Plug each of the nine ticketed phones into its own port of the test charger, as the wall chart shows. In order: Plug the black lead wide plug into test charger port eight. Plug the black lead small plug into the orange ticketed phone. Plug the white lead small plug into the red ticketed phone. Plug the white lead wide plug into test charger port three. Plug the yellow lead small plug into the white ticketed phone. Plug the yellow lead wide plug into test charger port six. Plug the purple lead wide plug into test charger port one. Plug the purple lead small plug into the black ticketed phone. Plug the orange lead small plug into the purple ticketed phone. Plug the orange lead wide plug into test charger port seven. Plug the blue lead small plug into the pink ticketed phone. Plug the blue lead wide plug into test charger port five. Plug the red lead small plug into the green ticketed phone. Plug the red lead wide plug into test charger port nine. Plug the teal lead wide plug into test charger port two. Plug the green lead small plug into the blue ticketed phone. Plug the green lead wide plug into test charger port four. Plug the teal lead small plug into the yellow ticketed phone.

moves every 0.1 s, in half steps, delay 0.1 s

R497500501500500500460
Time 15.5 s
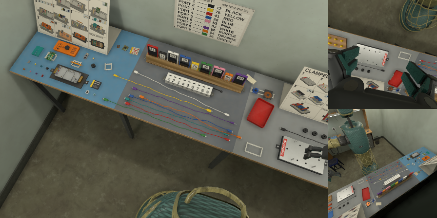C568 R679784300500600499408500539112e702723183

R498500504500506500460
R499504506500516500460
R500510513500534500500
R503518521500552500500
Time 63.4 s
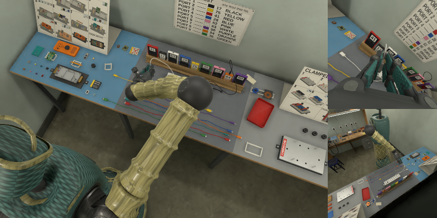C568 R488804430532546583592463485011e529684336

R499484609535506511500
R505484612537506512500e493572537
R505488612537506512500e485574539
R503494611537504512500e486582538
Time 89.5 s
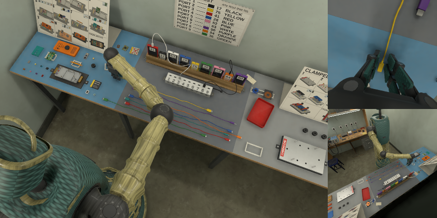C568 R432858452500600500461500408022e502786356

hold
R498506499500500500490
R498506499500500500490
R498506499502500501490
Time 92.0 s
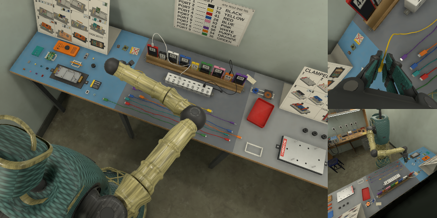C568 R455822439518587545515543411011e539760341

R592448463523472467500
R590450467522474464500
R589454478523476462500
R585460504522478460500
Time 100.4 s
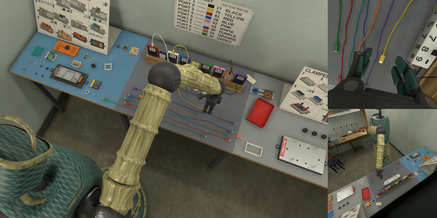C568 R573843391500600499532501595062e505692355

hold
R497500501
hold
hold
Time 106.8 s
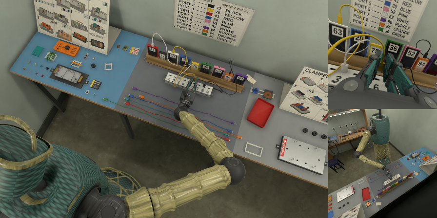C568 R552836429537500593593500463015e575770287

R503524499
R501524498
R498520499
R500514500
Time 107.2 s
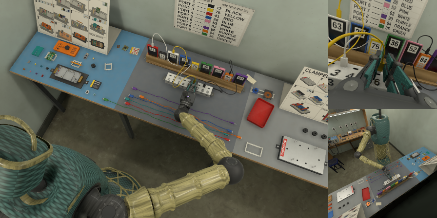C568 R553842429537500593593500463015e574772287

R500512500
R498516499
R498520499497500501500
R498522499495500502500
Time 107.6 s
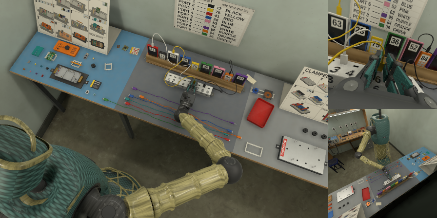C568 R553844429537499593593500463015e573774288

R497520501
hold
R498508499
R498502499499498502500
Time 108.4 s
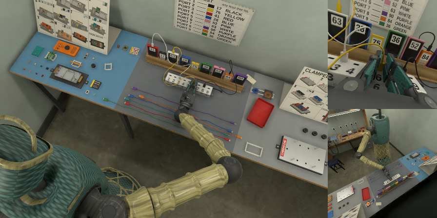C568 R553845429537500593593500463015e573774289

R497500501500500500510
R498500499500500500506
hold
hold
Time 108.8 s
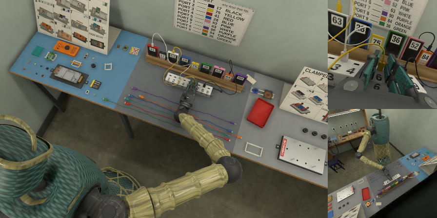C568 R552845429538500593593500462022e573774289

R499500497
R497498492
R493496483
R486490470499500502500
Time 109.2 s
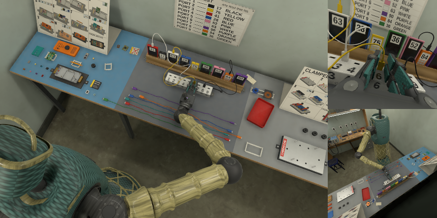C568 R552845428538500593593500462021e573774288

R480482459499500506500
R474470454495500515500
R469460455489502526500
R463450462484504537500
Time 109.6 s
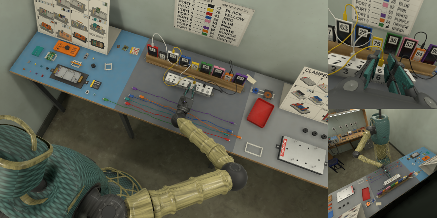C568 R547840419538507592592506462021e577771281

R460448469480504544500
R452454480479508547500
R439468492477512547500
R422482508477514547500
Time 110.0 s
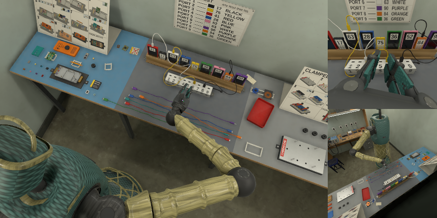C568 R538830412536532587584530454021e581761275

R412494519475516546500
R405498524476518544500
R404502526476520544540
R405500529475522541540
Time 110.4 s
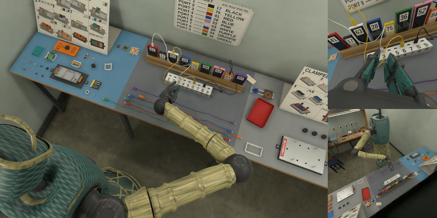C568 R519829416531559575564546438021e578756287

R406500527473524540540
R403500525472526538500
R404500526471528535500
R405500524471530535500
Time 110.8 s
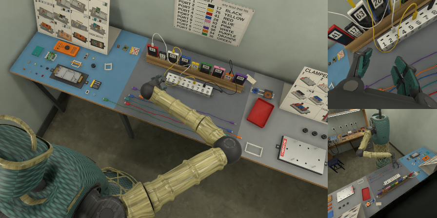C568 R498829421523580555536546419061e569756306

R408504523471532532500
R413508522471534528500
R420516518471534526500
R428530513470532525500e443542556
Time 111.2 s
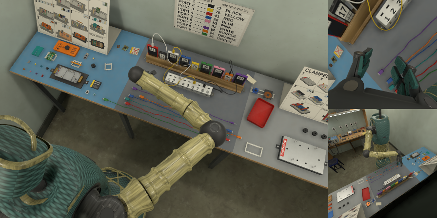C568 R478831426514594531503531405061e557758324

R440540508471532523500
R451544505473530518500
R460538505475526514500
R470528503482520509500
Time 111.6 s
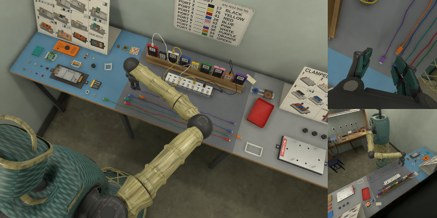C568 R465839428503600507477508403061e545767335

R482516500491512504500
R494508499496504503500
hold
hold
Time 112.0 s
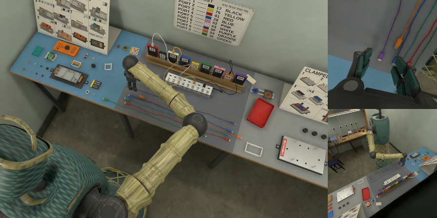C568 R462843428500600500469500405061e540771338

hold
hold
R503500499
hold
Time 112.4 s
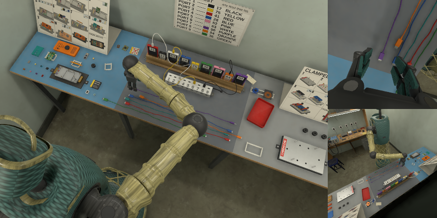C568 R462843428500600500470500405061e540771338

R503500499
hold
hold
R500508500500502500465
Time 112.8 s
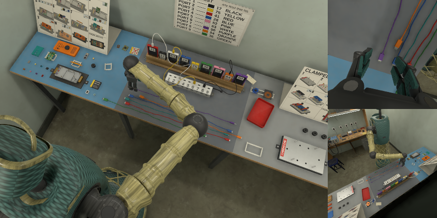C568 R463843428500600500470500405061e540771338

R503518499500504500500
R504530497500506500500
R505538498500508500500
R504542497500506500500
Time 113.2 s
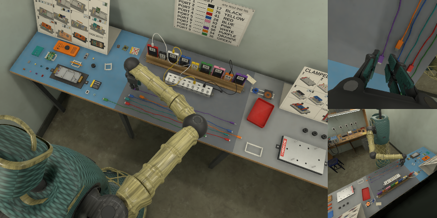C568 R463848428500600500466500406026e540773337

R501540498500504500500
R500536500e493526496
R500530500
R500520500
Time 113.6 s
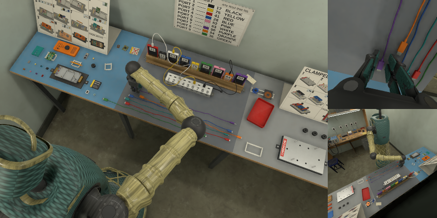C568 R464856427500600500464500407026e539778336

R500510500
hold
hold
R500504500500500500474
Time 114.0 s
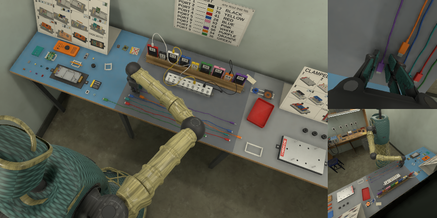C568 R464858427500600500464500407026e538779336

hold
hold
hold
hold
hold
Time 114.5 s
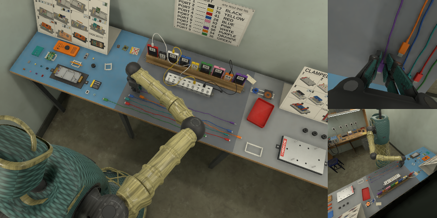C568 R464858427500600500464500407015e538779336

R500496500
R500486500
R504468500506494496500
R509454500513488493500
R517444502519480489500
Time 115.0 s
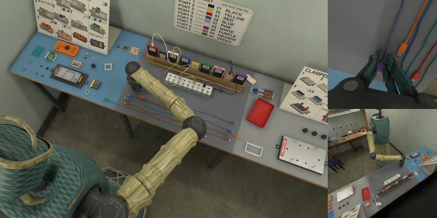C568 R465854428502600503467504406015e540777336

R525442504524472487500
R527440504527466482500
R528440503529466479500
R529442501529466477500e536458473
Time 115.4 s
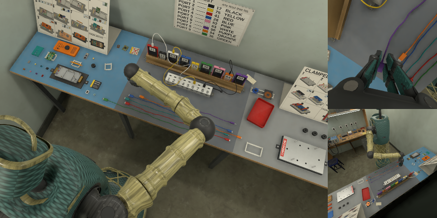C568 R470840429510597523490525404015e547767332

R534446499528468476500e535462470
R538456495527470473500e537460467
R546466489526470470500e537466462
R553476484525470468500
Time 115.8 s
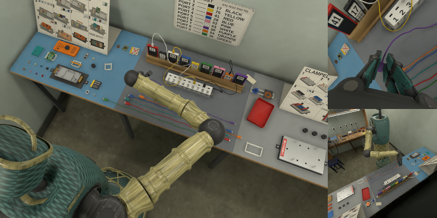C568 R478830428520586547520543412015e555758326

R555480483523472467500
R555484483523474467500
R554488487522476464500
R552494499523476462500
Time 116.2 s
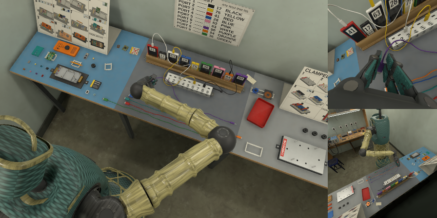C568 R491825424527570566549549428015e564752316

R552496512522478460500
R549502527523482458500
R546508538524484456500
R544512542522484455500
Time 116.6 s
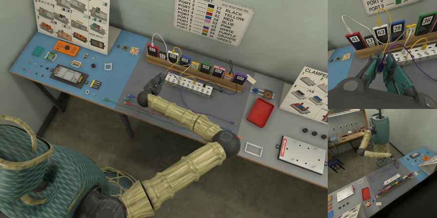C568 R500825427533550580571543444015e567751311

R543510544521486454500
R537512543521490454500
R530516542521492454500
R527522540519494458500
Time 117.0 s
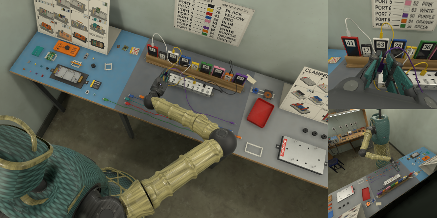C568 R510827438537521591589520459015e565754314

R521526535516496463500
R515528523513500473500
R508530515508500484500
R504526506
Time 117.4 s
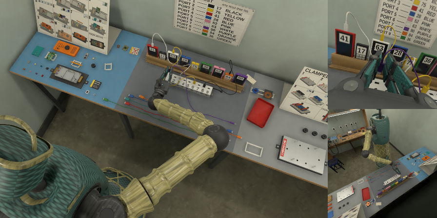C568 R515832444537503593593502463015e559760320

R501514503501500498500
R500508500
hold
hold
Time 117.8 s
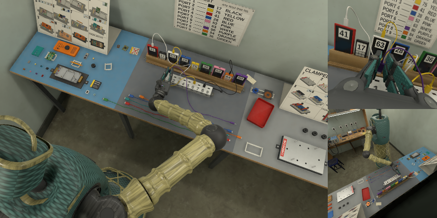C568 R515836445537500593593500463015e558763321

hold
R502508496
R503520495
R504524496
R503522499
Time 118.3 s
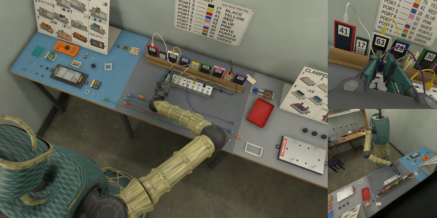C568 R516839444537500593593500463015e558764321

R500518500
R500514500
R500514500
R500518500497500501500
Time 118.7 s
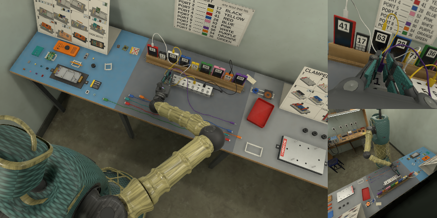C568 R516843444537500593593500463015e557767322

R500520500
R500522500
R498520499495500502500
R498512499
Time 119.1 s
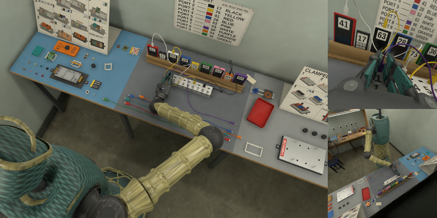C568 R516845444537500593593500463015e556769322

R498506499497500501500
R498502499500500500500
R498500499
hold
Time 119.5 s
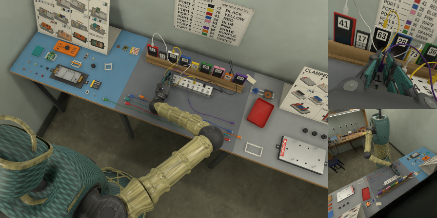C568 R516845444537500593593500463015e556769322

hold
R498500499500500500510
R498500499500500500506
hold
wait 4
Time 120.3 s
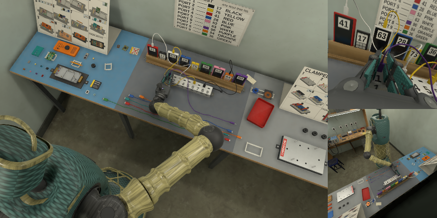C568 R516845444537500593593500463020e556769322

hold
R502500496
R499498493
R494494481
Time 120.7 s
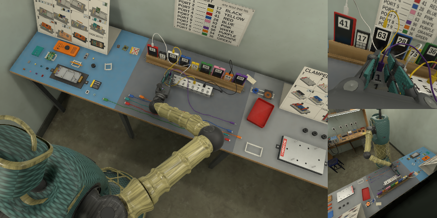C568 R516845444537500593593500463021e556769322

R486490466498500499500
R482480455493500496500
R482464451485500495500
R487448449476498490500
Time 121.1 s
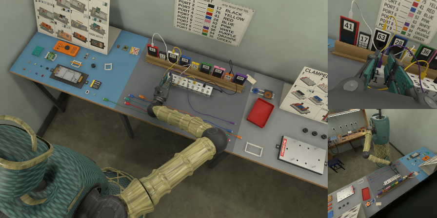C568 R513841436537503593593497463021e559766319

R494436450467496486500e531398478
R504436451460494482500
R518442451455492482500
R544458448455490482500
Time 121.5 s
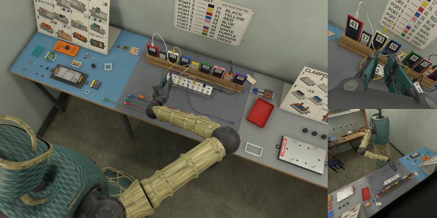C568 R513828424535523591592477470021e566746313

R569478447455488482500
R588494445454486484500
R597500445452484485500
R599502444452482485500
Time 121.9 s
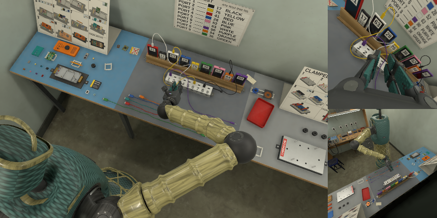C568 R529825413532548582590458490021e572721301

R601502445453480486500e482378464
R605504443454478488540e468376479
R605504443453476490540e450374502
R603504442455474491540e428374531
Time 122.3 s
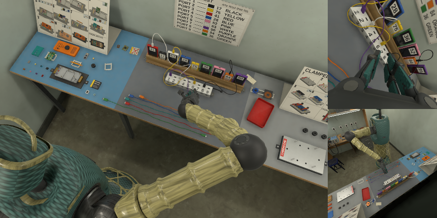C568 R548826402526567569585450516021e570697291

R604502444457474492500e409382562
R604500444456472494500
R604500444456470494500
R603502446457470496500
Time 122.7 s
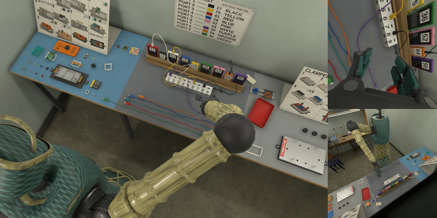C568 R573827387516587547573458553061e554674300

R597510448458468499500
R587522456462466501500
R577538462462466504500
R567548469464468505500
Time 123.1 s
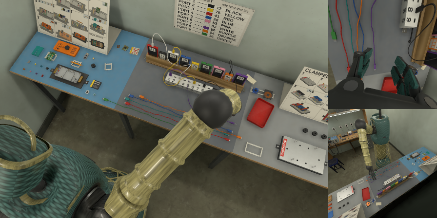C568 R593831376507597523556477579061e540672318

R553554475469472505500
R538546481476476504500
R527530487483484503500
R515514492490492502500
